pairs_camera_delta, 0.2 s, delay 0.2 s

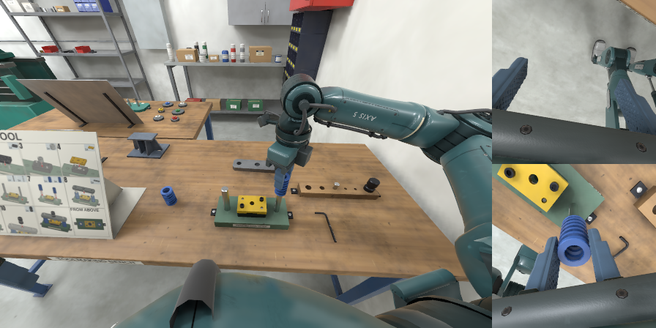R 95 40 421, 1 75 66, 63 -52 58, 31. L -433 211 276, 0 75 66, 98 -14 17, 97. Base. Head -13 41. Camera 475, 0 -75 -66

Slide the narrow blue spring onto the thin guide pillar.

R: position x=+0 y=+4 z=+3 grip=-10 | L: position x=+0 y=+0 z=+0 | base forward=+0 left=+0 turn_left=+0.0 | head pan=+0.1 tilt=+0.0
